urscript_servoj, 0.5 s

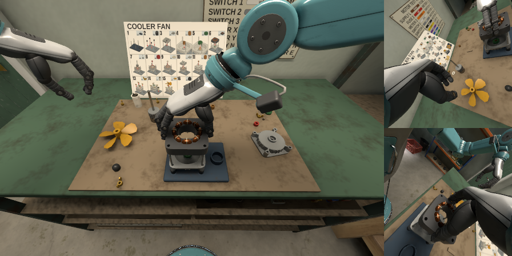R joints 139 28 -111 115 129 -39 -19, 411 11 149, 2 1 -100, 0 100 1, 90, tips 16 -6 124, 24 100 126, 6 99 125. L joints 82 59 -29 109 92 -96 0, 500 284 201, 0 0 -100, -70 71 0, 24, tips 15 -27 124, 24 -66 125, 6 -67 125. Torso joints 189. Base. Head 0 48. Camera 200 0 399, 67 0 -74, 0 -100 0
servoj([2.4343, 0.4826, -1.9364, 2.0018, 2.2518, -0.6781, -0.3359]) # right
rq_move(15) # right
set_thumb([0.016, -0.006, 0.124]) # right
set_index([0.024, 0.100, 0.126]) # right
set_middle([0.006, 0.099, 0.125]) # right
servoj([1.4301, 1.0221, -0.5079, 1.8974, 1.6095, -1.6776, -0.0068]) # left
rq_move(192) # left
set_thumb([0.015, -0.027, 0.124]) # left
set_index([0.024, -0.066, 0.125]) # left
set_middle([0.006, -0.067, 0.125]) # left
set_torso([0.189])
set_base([0.000, 0.000, 0.0000])
set_head([0.0002, 0.8385])

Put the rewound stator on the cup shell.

servoj([2.4340, 0.4701, -1.9526, 2.0137, 2.2219, -0.6550, -0.3166]) # right
rq_move(54) # right
set_thumb([0.018, 0.039, 0.122]) # right
set_index([0.023, 0.075, 0.127]) # right
set_middle([0.005, 0.075, 0.124]) # right
servoj([1.4288, 1.0234, -0.5072, 1.8993, 1.6101, -1.6768, -0.0063]) # left
set_index([0.023, -0.067, 0.126]) # left
set_middle([0.006, -0.066, 0.125]) # left
set_base([0.000, 0.000, 0.0001])
